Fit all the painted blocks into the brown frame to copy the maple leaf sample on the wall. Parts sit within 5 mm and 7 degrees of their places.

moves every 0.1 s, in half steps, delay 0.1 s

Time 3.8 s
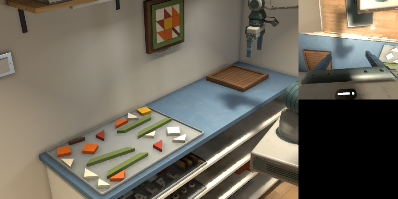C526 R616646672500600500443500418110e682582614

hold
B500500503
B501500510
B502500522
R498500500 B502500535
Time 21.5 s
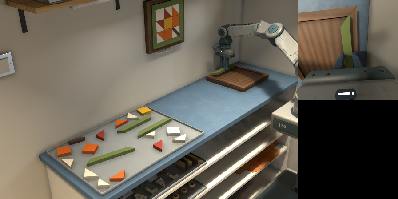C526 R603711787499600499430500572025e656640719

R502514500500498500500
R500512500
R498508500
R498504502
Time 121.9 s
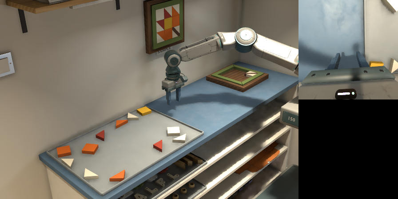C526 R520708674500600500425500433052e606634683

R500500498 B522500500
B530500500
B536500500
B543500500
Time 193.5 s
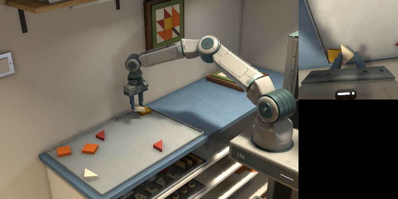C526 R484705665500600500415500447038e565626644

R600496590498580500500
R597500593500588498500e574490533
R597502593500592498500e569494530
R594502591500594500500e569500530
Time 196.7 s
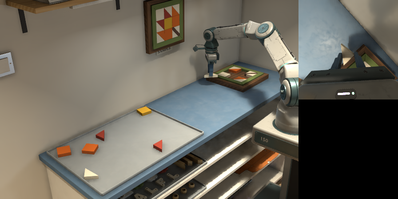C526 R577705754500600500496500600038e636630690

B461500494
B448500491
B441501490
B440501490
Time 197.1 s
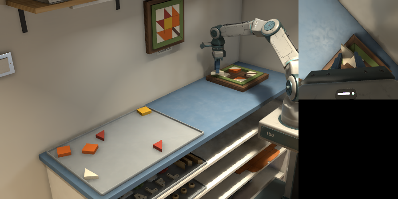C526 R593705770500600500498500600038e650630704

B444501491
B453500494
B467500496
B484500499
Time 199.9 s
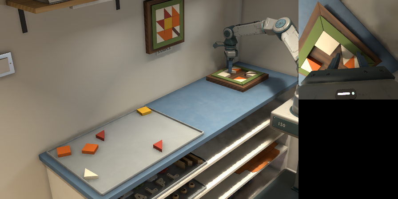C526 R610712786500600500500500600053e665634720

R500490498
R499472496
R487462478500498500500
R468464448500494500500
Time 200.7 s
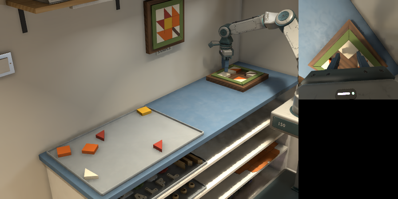C526 R597705764500600500484499599053e665620715

R425500378498454500500
R425502378498452500500
R425502376498448500500
R425502376500446500500
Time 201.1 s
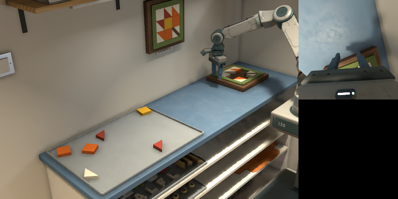C526 R581706739500600500452500587053e659615711

R425500378500442500500e452498489
R425502378498440500500e448506492
R425502378498438500500e442510488
R425502378500438500500e433510484
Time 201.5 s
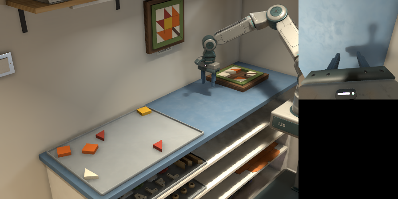C526 R566706714500600500420500560053e648615709

R425502376500438500500e429514482
R425500378500436500500
R425502378498436500500
R425502378500438500500
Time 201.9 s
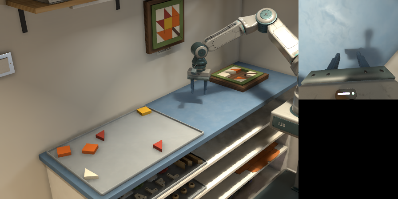C526 R551706689500600500402500519053e632618704

R425502378500438500500
R425502378500438500500
R425502378498442500500
R425502378498444500500e413540442
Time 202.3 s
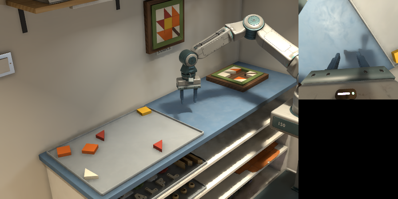C526 R534707661501600500404501471053e614624694

R425502378500446500500e413542432
R425502378500448502500
R425502378500454502500
R425502378500456500500
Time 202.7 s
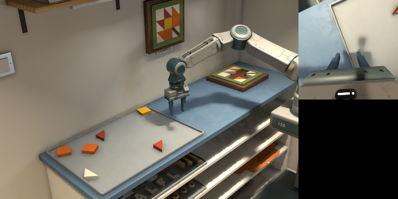C526 R518707636500600500420500440053e597632679

R430502385500462500500
R438502398500470502500
R452502424500480502500
R466502446500488502500
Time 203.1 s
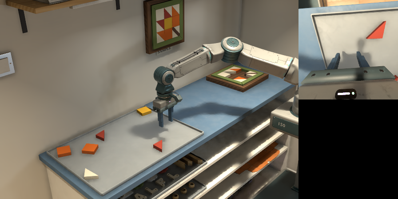C526 R508708618501600500433501426053e585640659

R481500468500494502500
hold
R498500498500498500500
hold
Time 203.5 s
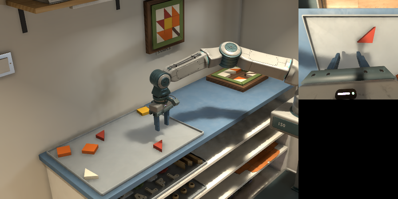C526 R505708614500600500435500424053e583641654

hold
hold
B503500500
B510500500
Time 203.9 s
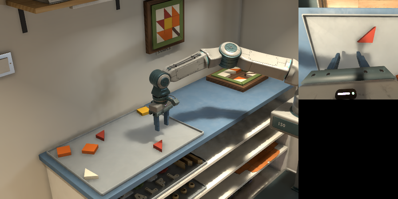C526 R505708614500600500436500424053e583641654

B520500500
B530500500
R500500498 B540500500
B549500500
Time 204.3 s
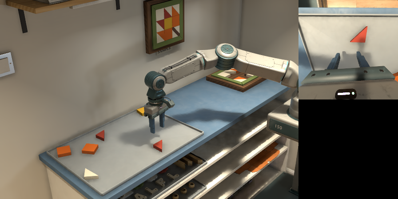C526 R497708606500600500435500424053e575641646

B557500500
B563500500
B568500499
B571500499
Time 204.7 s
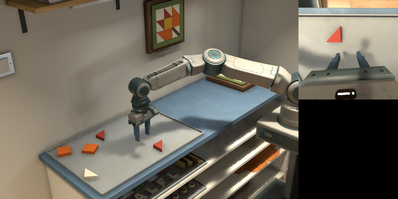C526 R479708589500600500435500424053e557641629

B573500499
B573500500
B572500499
B569500499
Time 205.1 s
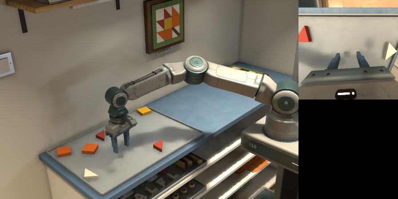C526 R458708568500600500435500424053e536641608

B565500499
B559500500
B551500500
B543500500
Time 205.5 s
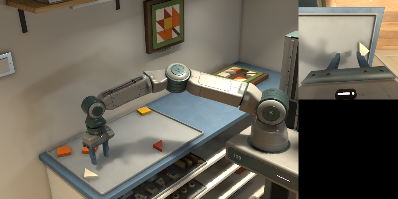C526 R440708552500600500435501424053e518641591

B534500500
B524500500
B514500500
hold
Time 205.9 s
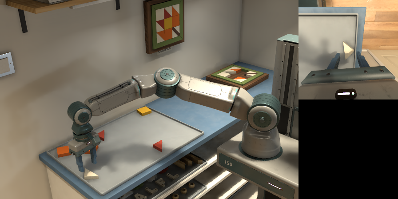C526 R432708544500600500435501424053e510641584

hold
hold
hold
hold
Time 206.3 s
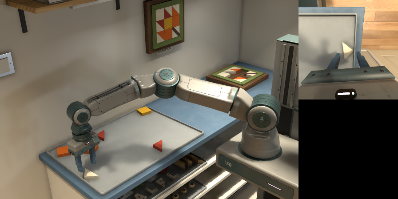C526 R432708544500600500435500424053e510641584

R500512502
R500526502
R500540502
R500540500e498512500
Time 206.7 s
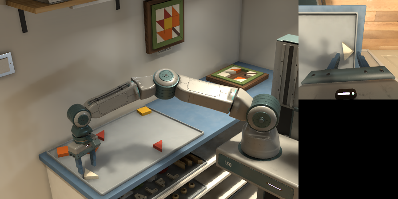C526 R432713544500600500435500424053e510643584

R500532500e502502498
R500520500e501496496
hold
hold
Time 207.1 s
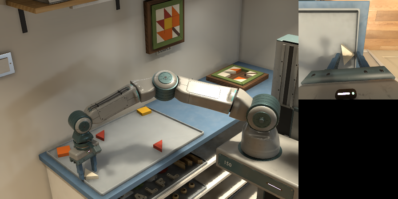C526 R432717544500600500435500424053e509643584

hold
R500500500498500500481
hold
R500500500500500500500
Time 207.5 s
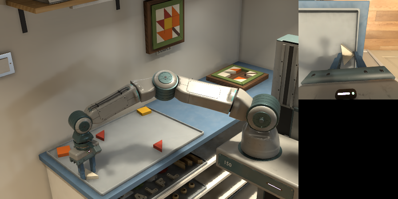C526 R432717545500600499435500424038e510644584

hold
Re499494494
Re502480488
Re504472483
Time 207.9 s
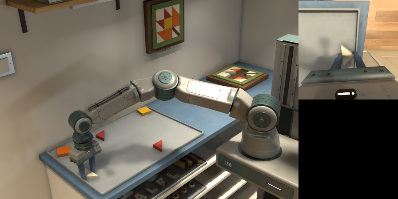C526 R432717545500600500435500424038e510642583

R500500500e503470479
R500498500e503472477
R500486500e504480489
R500468502
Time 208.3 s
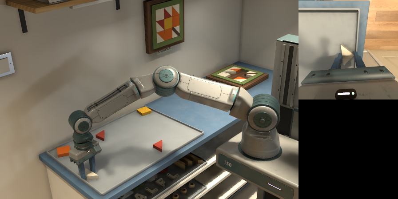C526 R432716544500600500435500424038e510637579

R513448518
R528438536500498500500
R552450567500494500500
R570472593500492498500
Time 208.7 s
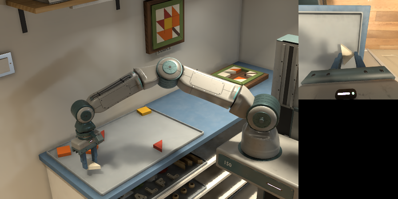C526 R439705554499600500437500422038e516627587

R583490609500490498500
R585498611498488498500
R587500610498486500500
R586500613500486500500
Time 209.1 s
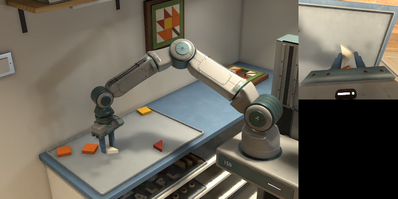C526 R456705577499600500444499417038e531617607

R585500611500484498500
R585500609500484498500
R585500611500484498500
R585500611500484500500
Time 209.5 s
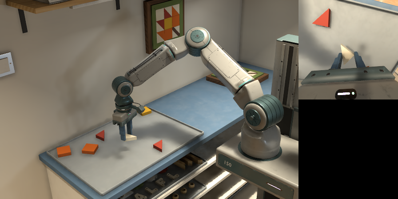C526 R472705596500600500453500412038e549611621

R585502611500482500500
R583500609500482500500
R585500611500482498500
R585500611500482498500
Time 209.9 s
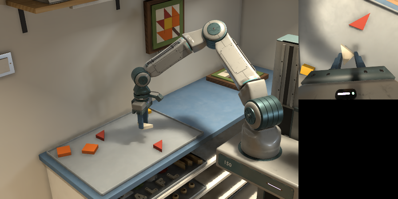C526 R489705619499600500464499407038e568609631

R585502611500482500500
R583502609500482500500
R583502609500482500500
R583500611500484500500
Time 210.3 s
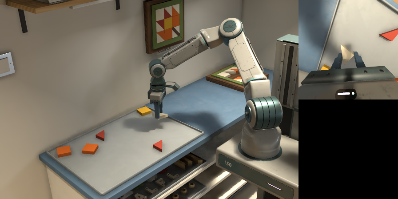C526 R506705642500600499477499403038e586610637

R585500611500484500500
R585500611502484500500
R585502609502484500500
R583502609500486500500e547506503
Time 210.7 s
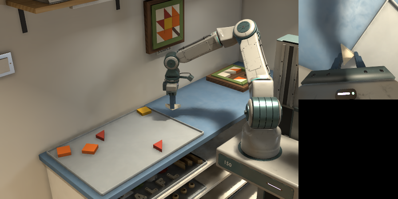C526 R526705667499600499489499401038e602614641

R585502611500488498500e523486491
R583500609500488498500e504474483
R576500600502490500500e501484490
R565500585502492500500e502498498
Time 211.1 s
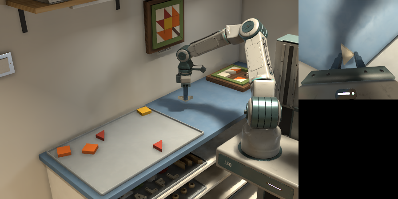C526 R540705686500600499496499400038e605611639

R550500563502494500500e502504502
R533500544e503506504
R516500524e501504504
hold
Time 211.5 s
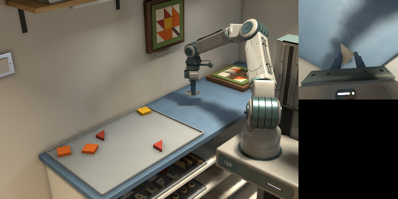C526 R548705696500600499499499400038e606612640

hold
R500500498
hold
Re491492495
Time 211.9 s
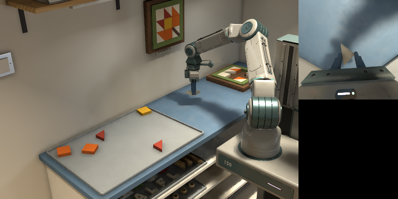C526 R548705696500600500499500400038e606612640

Re480484489
Re476482487
hold
hold
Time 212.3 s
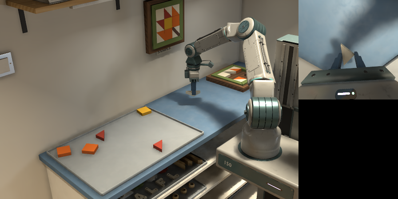C526 R548705696500600500499500400038e602610638

hold
B499500500
B493500500
B483500500
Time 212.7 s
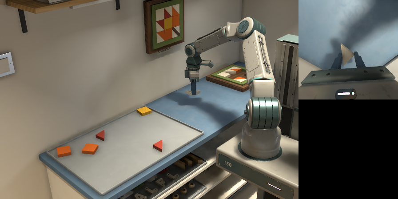C526 R548705697500600500499500400038e603610639

R502500502 B470500500
B459500499
B450500499
B442500499
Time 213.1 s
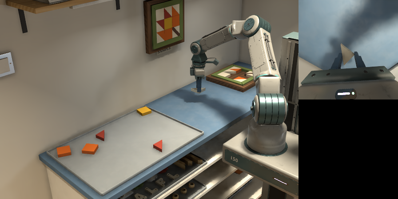C526 R559705707500600500499500400038e614610649

B436500500
B431500500
B429500499
B429500499
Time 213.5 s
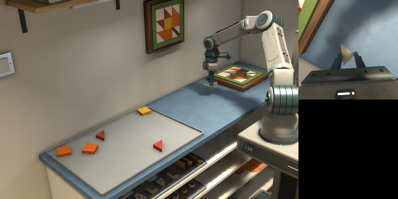C526 R582705729500600500499500400038e633610668

B430500499
B434500500
B439500500
B447500500
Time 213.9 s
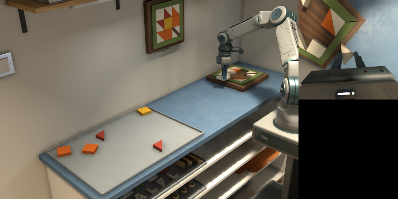C526 R601705747500600500499500400038e653610687

B455500500
B465500500
B476500500
B488500500
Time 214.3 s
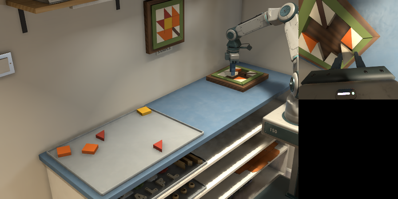C526 R610705756500600500499499400038e664610698

hold
hold
hold
hold
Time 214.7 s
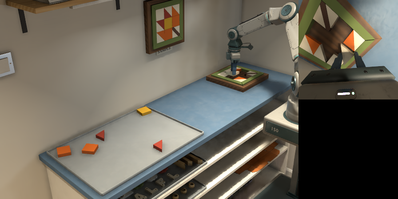C526 R610705756500600500499500400038e665610698

R498508498
R495516497502500500500e505510507
R495518497e509514509
R498510498e511512508
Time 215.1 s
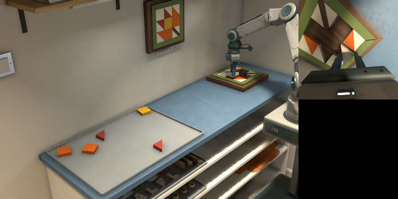C526 R610708756500600501499501400038e665611699

hold
R500502500
hold
R500500500
